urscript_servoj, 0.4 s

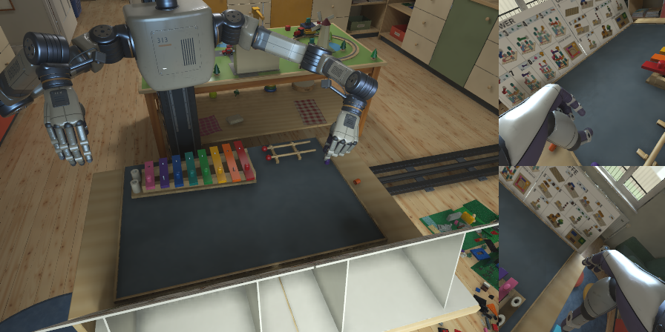R joints 69 62 -38 113 -113 96 -142, 536 -321 251, 0 0 -100, 100 0 0, 96, tips 15 -12 123, 21 106 124, 4 106 125, -13 107 122, -28 104 102. L joints 62 54 -50 73 98 -68 -17, 634 323 100, -13 -29 -95, -86 52 -4, 13, tips 15 -27 124, 15 -67 126, 6 -44 74, -10 -41 66, -21 -39 59. Torso joints 597. Base. Camera 1250 -183 720, -69 28 -66, 38 93 0
servoj([1.1957, 1.0755, -0.6718, 1.9663, -1.9804, 1.6735, -2.4794]) # right
rq_move(0) # right
set_thumb([0.015, -0.012, 0.123]) # right
set_index([0.021, 0.106, 0.124]) # right
set_middle([0.004, 0.106, 0.125]) # right
set_ring([-0.013, 0.107, 0.122]) # right
set_little([-0.028, 0.104, 0.102]) # right
servoj([1.0765, 0.9345, -0.8728, 1.2655, 1.7182, -1.1916, -0.2972]) # left
rq_move(219) # left
set_thumb([0.015, -0.027, 0.124]) # left
set_index([0.015, -0.067, 0.126]) # left
set_middle([0.006, -0.044, 0.074]) # left
set_ring([-0.010, -0.041, 0.066]) # left
set_little([-0.021, -0.039, 0.059]) # left
set_torso([0.597])
set_base([0.000, 0.000, 0.0000])

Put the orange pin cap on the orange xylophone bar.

servoj([1.0453, 0.9293, -0.8467, 1.1263, 1.7029, -1.0933, -0.1454]) # left
rq_move(220) # left
set_ring([-0.010, -0.041, 0.065]) # left
